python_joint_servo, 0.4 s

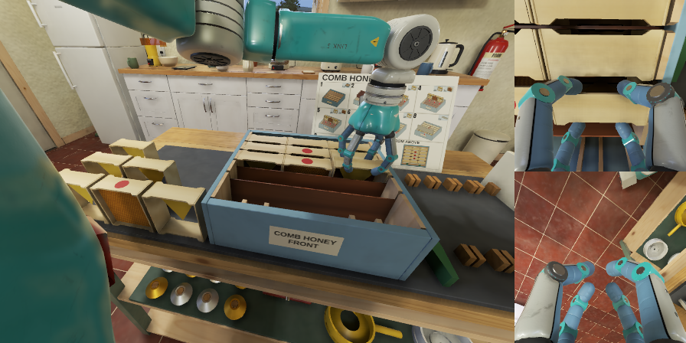R joints 53 100 -69 129 87 -68 21, 317 -424 213, 2 -2 -100, 92 38 1, 22, tips 0 -18 123, 18 0 123, 0 18 123, -18 0 123. L joints 66 30 -61 67 -109 88 36, 545 164 140, -1 0 -100, 98 -19 -1, 54, tips 0 33 123, 34 0 123, 0 -35 123, -35 0 123. Torso joints 527. Base. Head 46 34. Camera 138 63 359, 58 59 -56, 72 -70 0
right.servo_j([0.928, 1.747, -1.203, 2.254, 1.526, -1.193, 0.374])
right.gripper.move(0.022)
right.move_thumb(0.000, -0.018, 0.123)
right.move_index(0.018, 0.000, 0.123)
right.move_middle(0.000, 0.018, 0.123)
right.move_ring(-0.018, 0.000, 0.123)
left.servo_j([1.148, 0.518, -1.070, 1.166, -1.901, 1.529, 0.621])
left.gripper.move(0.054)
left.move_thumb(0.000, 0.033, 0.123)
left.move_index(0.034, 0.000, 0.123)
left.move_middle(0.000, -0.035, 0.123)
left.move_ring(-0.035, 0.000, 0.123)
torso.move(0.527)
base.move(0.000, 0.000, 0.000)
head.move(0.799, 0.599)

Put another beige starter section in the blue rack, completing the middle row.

right.move_index(0.019, 0.000, 0.123)
right.move_ring(-0.018, 0.000, 0.124)
left.servo_j([1.140, 0.514, -1.076, 1.162, -1.908, 1.516, 0.620])
left.gripper.move(0.058)
left.move_thumb(0.000, 0.036, 0.123)
left.move_index(0.037, 0.000, 0.123)
left.move_middle(0.000, -0.037, 0.123)
left.move_ring(-0.038, 0.000, 0.123)
head.move(0.797, 0.599)
